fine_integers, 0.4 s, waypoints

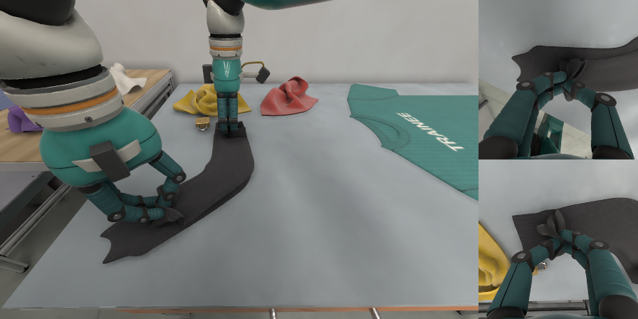R 537 4 195, -1 1 -100, -100 3 1, 0, tips 0 -4 145, 12 10 147, -12 11 147. L 320 116 194, 0 -1 -100, 55 -84 0, 0, tips 0 15 144, 12 4 143, -12 3 145. Base. Head -3 43. Camera 191 -4 403, 73 -4 -68, -5 -100 0
53714,380,19492,-21857,22545,157,0,0,-426,14513,1151,1003,14678,-1152,1088,14722,32019,11577,19409,30036,8987,-110,0,0,1549,14372,1151,399,14312,-1152,334,14477,0,0,0,-497,7509

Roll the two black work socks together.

53544,890,18592,-21867,22482,125,0,0,2163,12806,1151,-1231,13551,-1152,-1229,13494,32069,12023,18513,30074,8860,-102,0,0,-666,13170,1151,1639,13500,-1151,2069,13444,17,32,0,-495,7508
